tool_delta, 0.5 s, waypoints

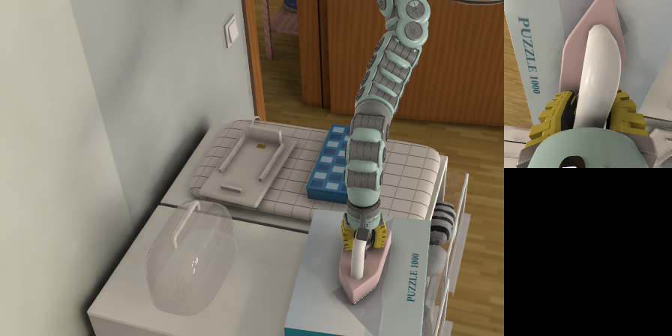R 131 1157 1119, 0 100 -1, -100 0 -3, 33. Camera 1329, -6 64 77, 100 10 0

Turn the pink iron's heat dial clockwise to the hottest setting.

R500500500500500500486
